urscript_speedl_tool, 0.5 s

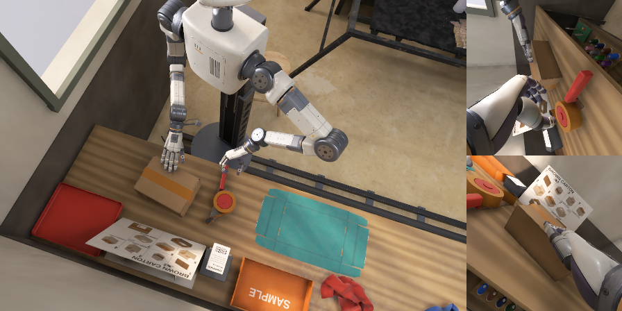R -190 1366 543, -4 95 -30, -13 -31 -94, 28, tips 55 104 74, 26 141 100, 4 154 102, -18 145 98, -40 123 85. L 70 1301 456, -13 70 -70, 98 0 -19, 50, tips 15 -11 125, 20 -86 127, 4 -65 119, -12 -69 118, -27 -75 109. Base. Camera 2241, 6 92 38, 100 -6 0

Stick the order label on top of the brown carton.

speedl(in_tool([0.000, 0.000, 0.000, 0.00, 0.00, 0.00]), a=5) # right
rq_move(180) # right
set_thumb([0.000, 0.000, 0.000]) # right
set_index([0.000, 0.000, 0.000]) # right
set_middle([0.000, 0.000, 0.000]) # right
set_ring([0.000, 0.000, 0.000]) # right
set_little([0.000, 0.000, 0.000]) # right
speedl(in_tool([0.000, 0.000, 0.000, 0.00, 0.00, 0.00]), a=5) # left
rq_move(66) # left
set_thumb([0.000, 0.025, -0.004]) # left
set_index([-0.006, -0.020, -0.004]) # left
set_middle([0.004, 0.018, -0.062]) # left
set_ring([0.003, 0.030, -0.077]) # left
set_little([0.007, 0.050, -0.091]) # left
set_base([0.000, 0.000, 0.000])
